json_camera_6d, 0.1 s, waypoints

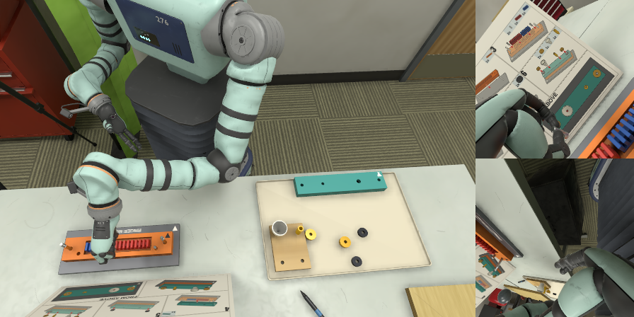R -309 -51 778, 56 57 -59, 39 45 81, 81, tips 13 -10 103, 18 89 104, 3 90 105. L -286 209 657, 0 54 84, 2 -84 54, 0, tips 15 -29 90, 16 -45 92, 5 -37 53. Base. Camera 792, 3 -50 -87
{"right": {"position": [-0.309, -0.051, 0.778], "rotation": [-0.728, 0.685, -0.030, 0.389, 0.448, 0.805], "gripper": 0.081, "thumb": [0.013, -0.010, 0.103], "index": [0.018, 0.089, 0.104], "middle": [0.003, 0.090, 0.105]}, "left": {"position": [-0.286, 0.209, 0.657], "rotation": [-1.000, -0.016, 0.008, 0.018, -0.839, 0.544], "gripper": 0.000, "thumb": [0.015, -0.029, 0.090], "index": [0.016, -0.045, 0.092], "middle": [0.005, -0.037, 0.053]}, "base": [0.000, 0.000, 0.000]}

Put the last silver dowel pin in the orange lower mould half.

{"right": {"position": [-0.309, -0.051, 0.778], "rotation": [-0.723, 0.690, -0.037, 0.386, 0.448, 0.806], "gripper": 0.081, "thumb": [0.013, -0.010, 0.103], "index": [0.018, 0.089, 0.104], "middle": [0.003, 0.090, 0.105]}, "left": {"position": [-0.336, 0.211, 0.664], "rotation": [-1.000, 0.018, -0.020, -0.026, -0.838, 0.544], "gripper": 0.001, "thumb": [0.015, -0.032, 0.088], "index": [0.017, -0.041, 0.089], "middle": [0.005, -0.037, 0.053]}, "base": [0.000, 0.000, 0.000]}
